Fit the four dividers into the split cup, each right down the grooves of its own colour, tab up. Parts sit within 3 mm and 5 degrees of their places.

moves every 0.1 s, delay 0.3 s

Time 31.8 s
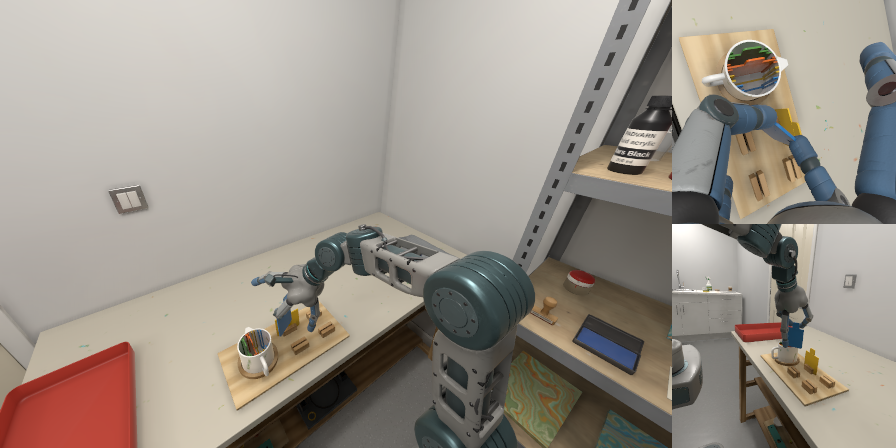C528 R462629375444581518530500595025t500477657i597500656m500521657r402500655e541557311

R482502499499472500500
R483502499499472501500
R483504498499473501500
R484506498499475500500
R488506499500480500500
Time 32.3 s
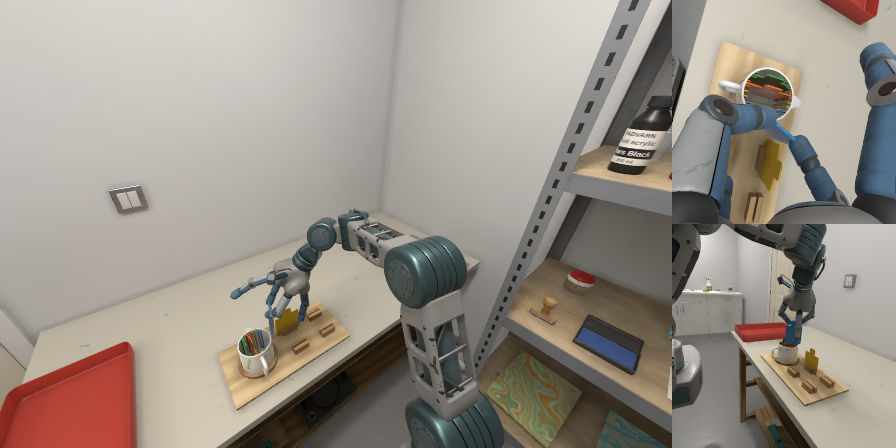C528 R452629374444581484473500596025t500477657i597500656m500521657r402500655e528565337

R492505499500488500500
R497502498500495500500e490500508
hold
hold
hold
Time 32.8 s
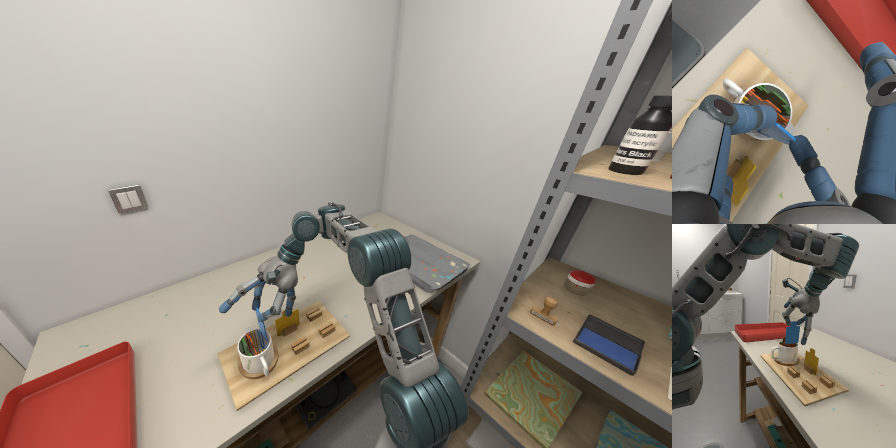C528 R447631373452581466442500582025t500477657i597500656m500521657r402500655e518571350

hold
R499500500500500500500
R500501500
R500503500
R500505500e500498498
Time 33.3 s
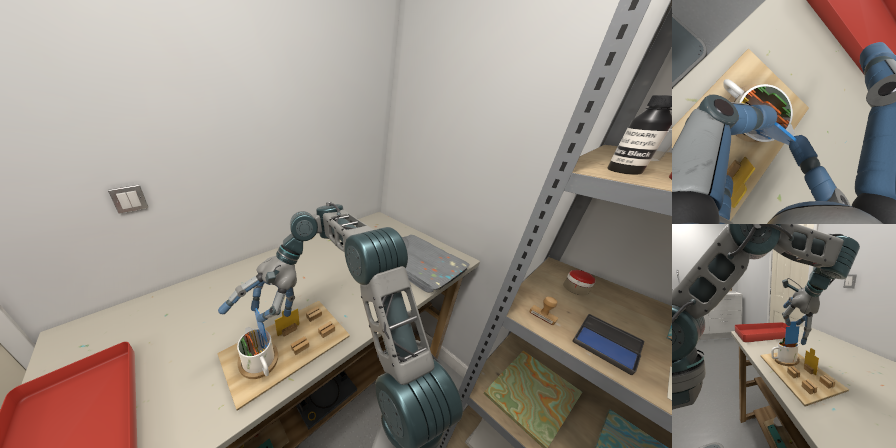C528 R446631373453581465441500581025t500477657i597500656m500521657r402500655e517570351

R500506500e500496497
R500505500
R500505500
R500506500
R500506500
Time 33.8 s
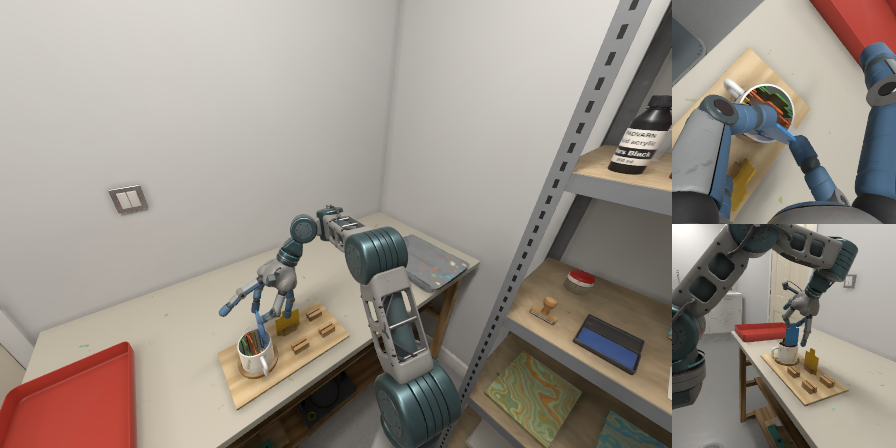C528 R446633373453581465441501581025t500477657i597500656m500521657r402500655e517570350

R500504500
hold
R500500500
hold
hold
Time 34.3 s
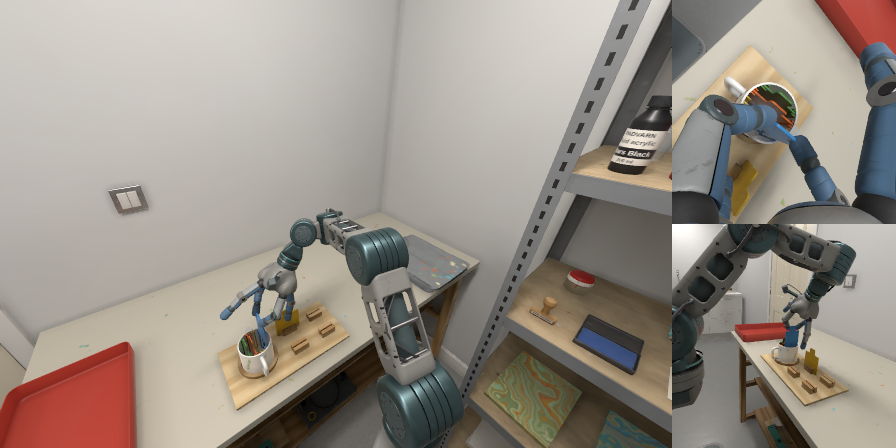C528 R446636373453581465441500581025t500477657i597500656m500521657r402500655e517570350

R500504500
R500510500
R500519499
R500525500
R501528500
R501528500
R500521500
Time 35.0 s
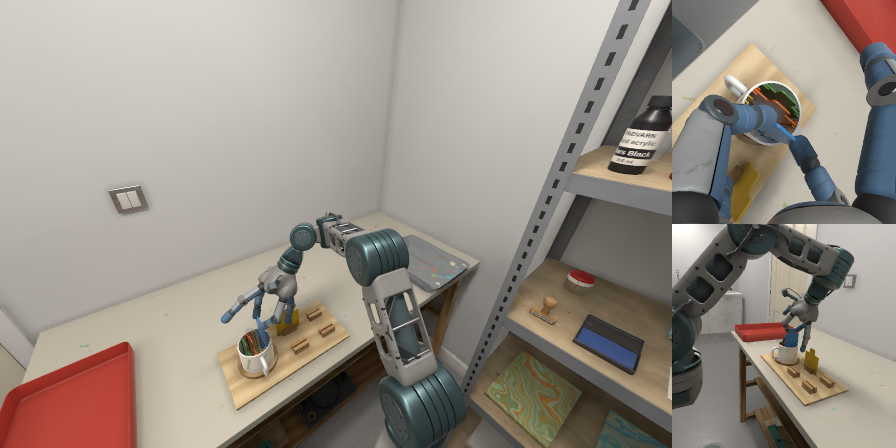C528 R446640373453581465441501581025t500477657i597500656m500521657r402500655e518571350

R500513500
R500506500
R500502500
hold
hold
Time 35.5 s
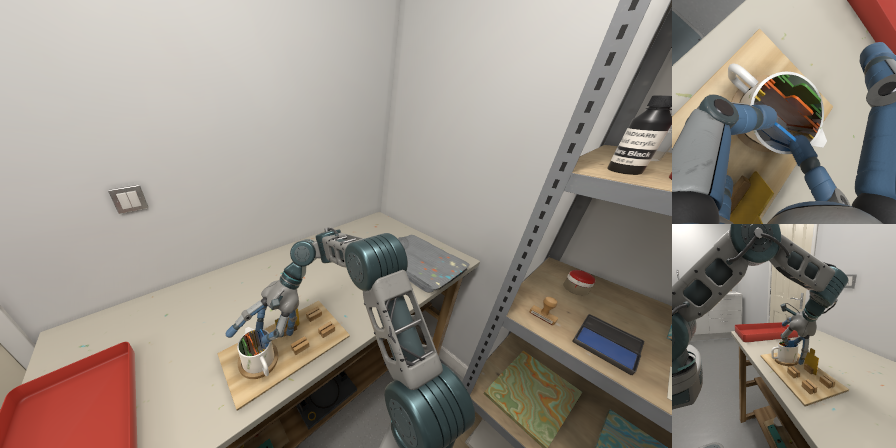C528 R446653372453581465441501581025t500477657i597500656m500521657r402500655e517574351

R500500500t500504498m500493497
R500499500t500499500m500499500
Rt500498500m500502500
R500498500t500496500m500504500
Rt500494500i508500496m500508500r493500496
R500497500i517500491r486500492
R500495500t500498500i516500491r480500488
R500492500500501500500i517500488r483500489
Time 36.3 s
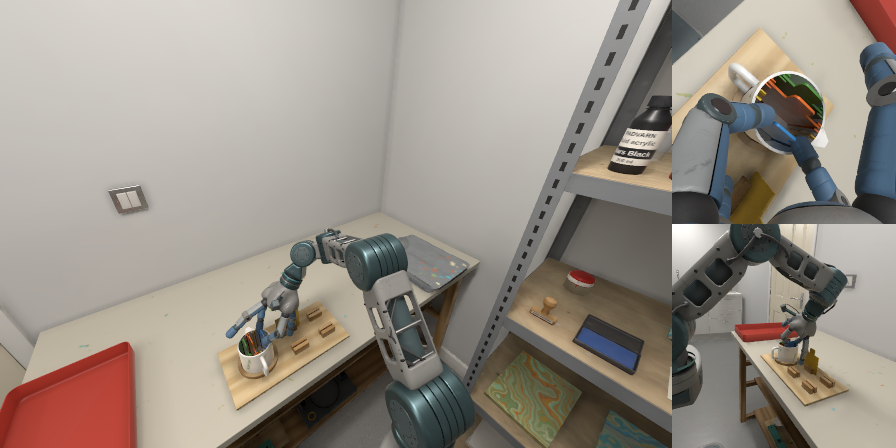C528 R447652373453581465441501581031t500474657i597500655m500524657r402500655e518574351

R500490500500506500500t500500501i513500490r489500492
R500490499500512500500r493500494
R501490499500519500500i505500496r495500496
R503492501500525500500i502500498
R506494506500528500500r498500498
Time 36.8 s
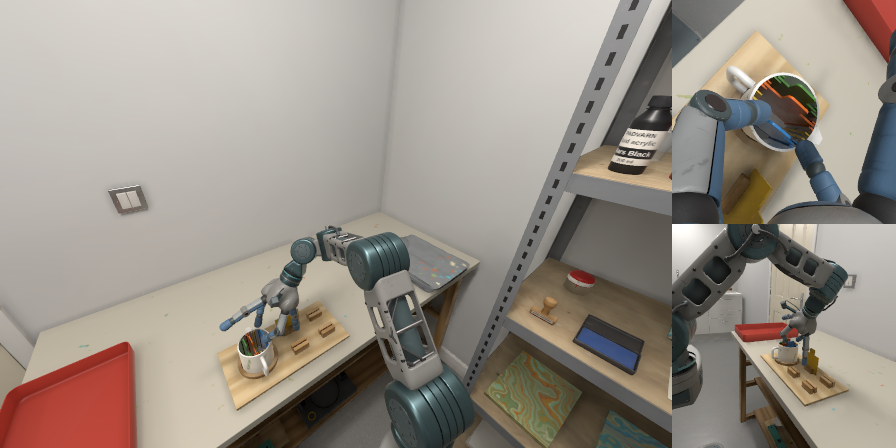C528 R447649373452581467444501583041t500470657i618500643m500530658r381500643e519572349

R508497510500528500500
R509499513501528500500
R509500514501528499500
R510499514500528499500e510495477
R510500514500528499500
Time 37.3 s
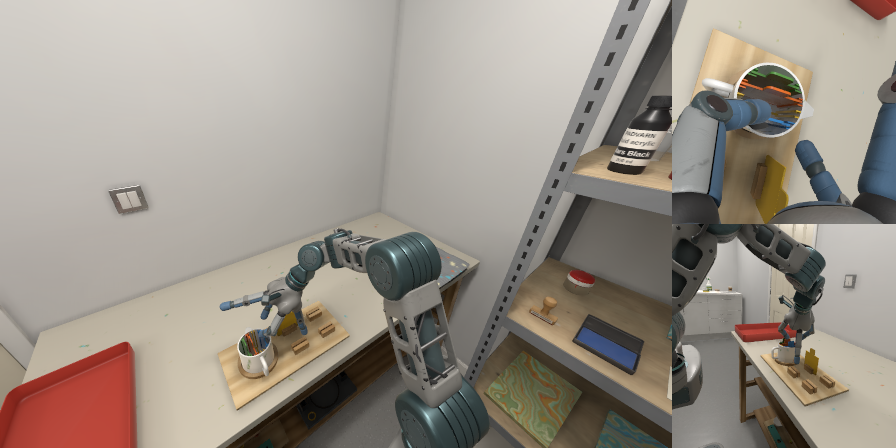C528 R448646376442581490485501599041t500470658i624500639m500530658r376500638e526564335

R510499514501528500500
R508500515501528500500
R508500515500528499500
R508499514500527499500
R507499513500526499500
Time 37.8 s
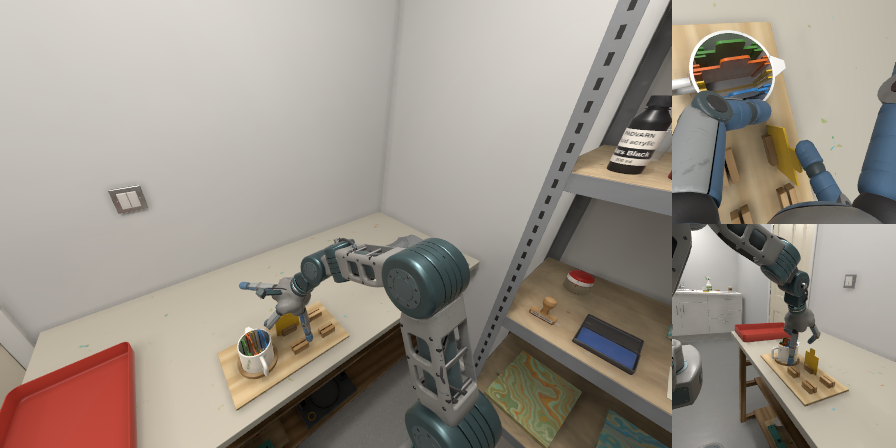C528 R454646384446582521537501593041t500470658i624500639m500530658r376500638e531560323

R507500512500523499500
R505501508500516499500
R502500504501508500500
R501500502501503500500
hold
